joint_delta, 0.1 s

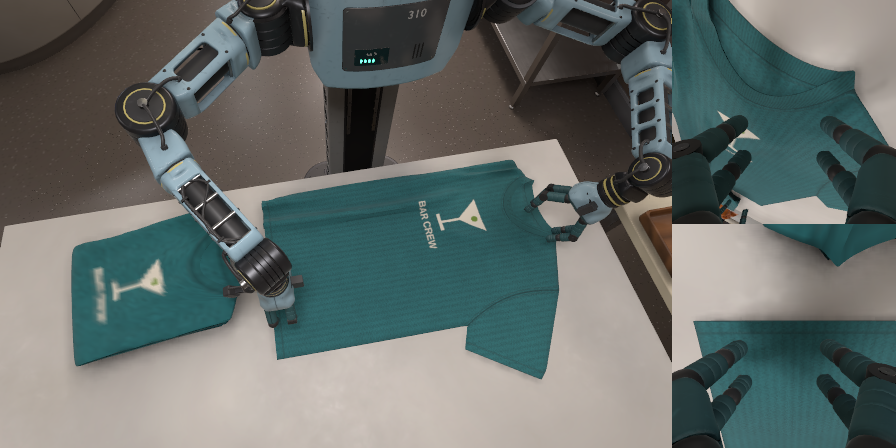R joints 87 54 -100 88 88 -77 -145, 516 -296 61, 0 0 -100, -100 0 0, 63, tips 18 -40 131, 19 40 131, -19 40 131, -19 -39 131. L joints 57 72 -68 93 -72 79 46, 441 308 69, -10 -46 -88, 84 43 -33, 63, tips 19 40 131, 19 -40 131, -19 -40 131, -19 40 131. Torso joints 676. Base. Camera 719 -214 852, -41 7 -91, 17 98 -1

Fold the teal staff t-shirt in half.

R500501500500500500500501t500500500i500500500m500500500r500500500 L640423394490413537454501t500500500i500499500m500500500r500500500 B500500500
